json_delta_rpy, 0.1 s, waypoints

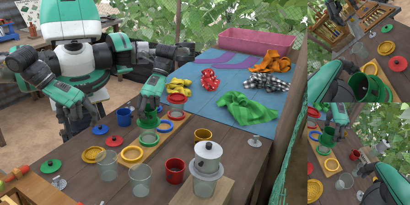R 563 -83 224, 0 0 -100, 51 86 0, 81, tips 15 -1 125, 24 95 126, 6 96 126, -10 40 66, -21 39 59. L 500 175 149, 1 0 -100, -56 83 -1, 66, tips 15 -6 125, 24 -87 125, 6 -87 125, -10 -42 56, -22 -41 51. Base. Camera 1230 -140 649, -78 36 -51, 42 91 -1

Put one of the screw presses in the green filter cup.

{"right": {"position": {"x": -0.4, "y": -0.4, "z": 0.4}, "rotation": {"roll": 0.0, "pitch": 0.0, "yaw": 0.5}, "thumb": {"thumb_x": 0.1, "thumb_y": -0.6, "thumb_z": 0.0}, "index": {"index_x": 0.0, "index_y": 0.2, "index_z": 0.0}, "middle": {"middle_x": 0.0, "middle_y": 0.2, "middle_z": 0.0}, "ring": {"ring_x": 0.0, "ring_y": 0.0, "ring_z": -0.5}, "little": {"little_x": 0.2, "little_y": 0.0, "little_z": 0.1}}, "left": {"position": {"x": 0.0, "y": 0.0, "z": 0.3}, "rotation": {"roll": 0.0, "pitch": 0.1, "yaw": -0.4}, "grip": 0.78, "thumb": {"thumb_x": 0.0, "thumb_y": 4.7, "thumb_z": 0.0}, "index": {"index_x": 0.0, "index_y": -4.3, "index_z": 0.0}, "middle": {"middle_x": 0.0, "middle_y": -5.1, "middle_z": 0.0}, "ring": {"ring_x": 0.0, "ring_y": 2.0, "ring_z": 6.0}, "little": {"little_x": 0.1, "little_y": 0.8, "little_z": 3.8}}, "base": {"forward": 0.0, "left": 0.4, "turn_left": 0.0}}
